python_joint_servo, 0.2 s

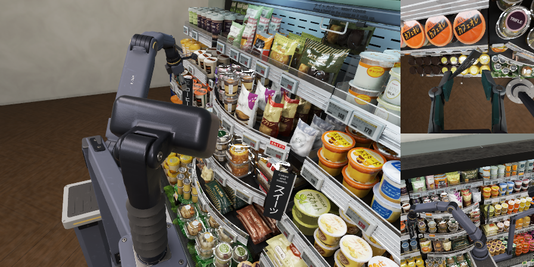R joints -52 34 9 71 -19 56 68, 460 464 1127, 34 20 -92, 0 -98 -22, 50. Camera 91 -619 1571, 34 77 -54, 92 -38 3
arm.servo_j([-0.900, 0.595, 0.157, 1.232, -0.333, 0.974, 1.195])
arm.gripper.move(0.050)

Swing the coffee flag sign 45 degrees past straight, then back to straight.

arm.servo_j([-0.876, 0.515, 0.156, 1.367, -0.327, 0.916, 1.193])
